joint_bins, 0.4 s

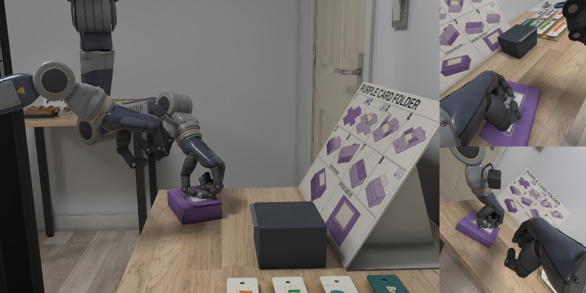R joints 64 41 -98 116 41 -52 2, 427 -42 137, 18 19 -97, 65 71 26, 5, tips 18 33 106, 18 61 108, 6 43 74, -10 40 66, -22 39 60. L joints -49 -1 39 102 13 -61 15, 456 75 33, 0 -37 -93, -100 1 0, 3, tips 18 -34 106, 18 -60 107, 6 -44 74, -10 -41 66, -21 -39 60. Torso joints 581. Base. Camera 936 -733 363, -46 86 -22, 89 46 -2

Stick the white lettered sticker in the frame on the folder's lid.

129 128 127 129 127 128 128 12 128 128 128 128 128 128 128 128 128 128 128 128 128 128 128 132 125 129 153 128 105 130 13 128 128 128 128 128 128 128 128 128 128 128 128 128 128 128 128 128 128 128
